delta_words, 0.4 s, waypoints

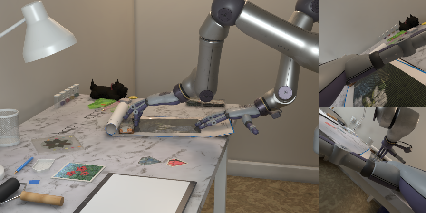R 224 585 1704, -36 93 3, -93 -36 5, 106, tips 134 1 35, 32 151 115, 6 162 119, -21 152 115. L -27 539 1726, -27 96 11, 94 28 -17, 106, tips 135 -3 36, 28 -107 139, 5 -145 130, -16 -101 134. Camera 1284, 0 26 96, 100 0 0

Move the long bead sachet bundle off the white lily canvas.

R right 2 down 4 tipright 1t500500500i500498502m500496503r500499501 L left 14 tipaway 0 close 1t499502499i500499500m500502501r500499500
